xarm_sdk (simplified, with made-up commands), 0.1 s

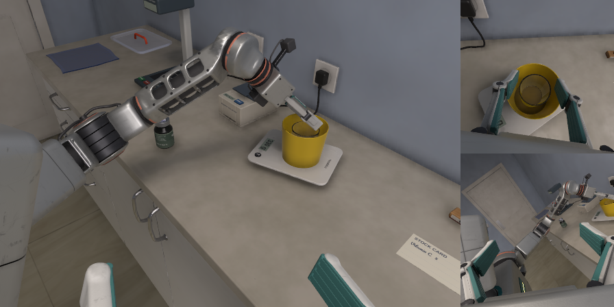R 326 -92 1323, 30 95 -7, 87 -31 -38, 144. L 859 270 1058, 66 -24 -71, -34 -94 0, 71. Camera 246 -198 1520, 49 62 -61, 78 -63 -1
right.set_servo_cartesian([325.8, -92.3, 1323.1, -100.4, -67.4, -8.0])
right.set_gripper_position(849)
left.set_servo_cartesian([858.7, 269.7, 1058.3, 179.8, -45.0, -19.7])
left.set_gripper_position(420)

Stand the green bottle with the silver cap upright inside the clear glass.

right.set_servo_cartesian([326.0, -92.2, 1323.1, -100.5, -67.4, -8.0])
left.set_servo_cartesian([842.0, 288.8, 1086.9, 179.7, -45.0, -18.7])
